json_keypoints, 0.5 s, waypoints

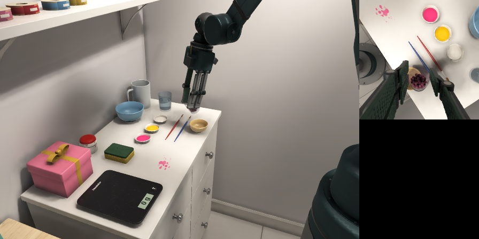R 622 -369 945, 13 19 -97, 83 -56 0, 49. Camera 279 616 1441, 32 -81 -49, -93 -37 0
{"arm": {"points": [606.7, -391.1, 1061.8, 593.6, -349.4, 944.8, 650.8, -388.1, 945.1]}}

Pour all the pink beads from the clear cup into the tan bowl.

{"arm": {"points": [602.9, -389.0, 1057.0, 586.8, -354.0, 938.7, 641.2, -391.1, 938.7]}}
